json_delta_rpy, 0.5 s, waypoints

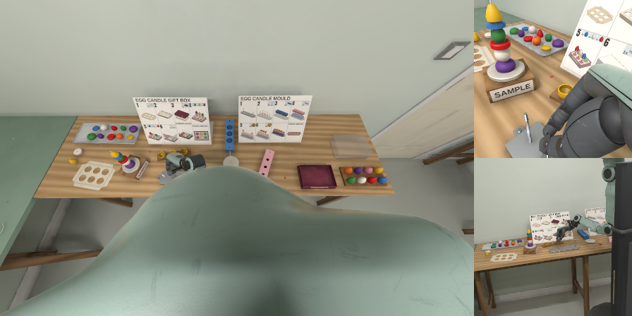R 483 272 903, -17 54 -82, 95 30 0, 0, tips 20 46 149, 22 65 151, 8 53 85, -14 49 76. Base. Camera 90 -14 1714, 43 -10 -90, -23 -97 0

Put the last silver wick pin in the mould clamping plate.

{"arm": {"position": {"x": 0.8, "y": -1.2, "z": -9.1}, "rotation": {"roll": 0.0, "pitch": 0.0, "yaw": -0.2}, "thumb": {"thumb_x": 0.6, "thumb_y": 2.9, "thumb_z": -0.7}, "index": {"index_x": 0.4, "index_y": -2.7, "index_z": -0.8}, "middle": {"middle_x": 0.0, "middle_y": 0.0, "middle_z": -0.1}, "ring": {"ring_x": 0.0, "ring_y": 0.0, "ring_z": -0.1}}}
